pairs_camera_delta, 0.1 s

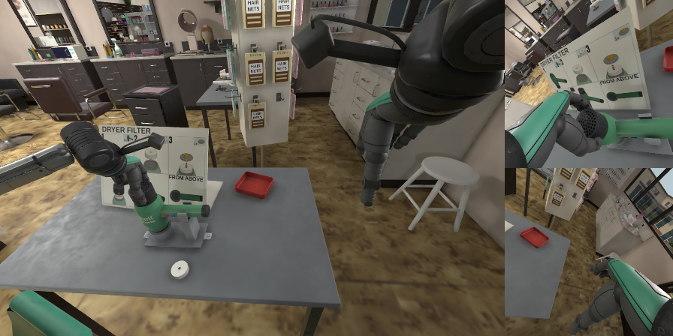R 168 3 298, 5 81 59, 37 -56 74, 96, tips 15 -12 123, 21 106 124, 4 106 125, -13 107 122, -28 104 102. L -290 62 535, 6 81 58, 38 52 -77, 51, tips 15 -13 125, 23 -78 125, 6 -79 125, -10 -43 56, -22 -41 51. Base. Camera 542, -5 -81 -59

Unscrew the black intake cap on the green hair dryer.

R: position x=+0 y=+0 z=+0 | L: position x=+0 y=+0 z=+1 rotation rx=-1.9 ry=-22.9 rz=-16.1 grip=-15 thumb thumb_x=+1 thumb_y=-30 thumb_z=-7 index index_x=-1 index_y=+15 index_z=-3 middle middle_x=+0 middle_y=+16 middle_z=-4 ring ring_x=+0 ring_y=+1 ring_z=+0 little little_x=+1 little_y=+1 little_z=+0 | base forward=+0 left=+0 turn_left=+0.0
